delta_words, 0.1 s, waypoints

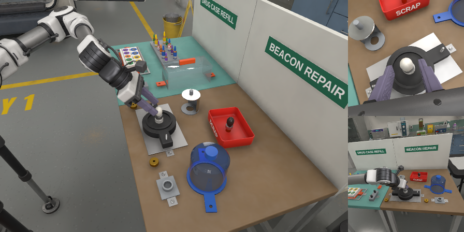R -61 447 534, 65 76 1, 2 0 -100, 44. Camera 1322, 1 68 74, 100 -1 0

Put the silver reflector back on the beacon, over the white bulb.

R right 20 up 40 away 30 cw 1 close 8
